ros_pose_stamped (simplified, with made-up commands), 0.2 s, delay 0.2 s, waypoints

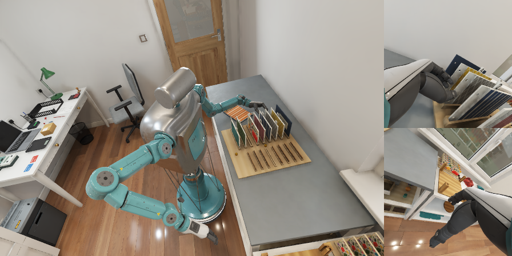R 323 -467 163, 0 0 -100, 100 0 0, 96, tips 15 -12 123, 21 106 124, 4 106 125. L 459 485 89, 53 -80 -26, -84 -55 -2, 18, tips 14 -30 124, 21 -63 125, 4 -64 126. Base. Camera 549 -661 1076, -40 61 -68, 91 37 -20
right_pose: {position: {x: 0.3225, y: -0.4668, z: 0.1629}, orientation: {x: 0.707, y: 0.707, z: 0.001, w: 0.000}}
right_gripper: {position: 0.0960}
right_thumb: {thumb_x: 0.0150, thumb_y: -0.0120, thumb_z: 0.1231}
right_index: {index_x: 0.0212, index_y: 0.1056, index_z: 0.1243}
right_middle: {middle_x: 0.0040, middle_y: 0.1063, middle_z: 0.1253}
left_pose: {position: {x: 0.4589, y: 0.4847, z: 0.0891}, orientation: {x: 0.696, y: -0.380, z: 0.539, w: 0.284}}
left_gripper: {position: 0.0182}
left_thumb: {thumb_x: 0.0145, thumb_y: -0.0303, thumb_z: 0.1242}
left_index: {index_x: 0.0212, index_y: -0.0633, index_z: 0.1255}
left_middle: {middle_x: 0.0036, middle_y: -0.0635, middle_z: 0.1257}
base: {forward: 0.0000, left: 0.0000, turn_left: 0.000}

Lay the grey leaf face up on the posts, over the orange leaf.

left_pose: {position: {x: 0.4726, y: 0.4634, z: 0.0819}, orientation: {x: 0.697, y: -0.378, z: 0.539, w: 0.284}}
left_gripper: {position: 0.0053}
left_thumb: {thumb_x: 0.0150, thumb_y: -0.0363, thumb_z: 0.1242}
left_index: {index_x: 0.0212, index_y: -0.0551, index_z: 0.1256}
left_middle: {middle_x: 0.0036, middle_y: -0.0546, middle_z: 0.1248}
base: {forward: -0.0003, left: 0.0005, turn_left: 0.001}
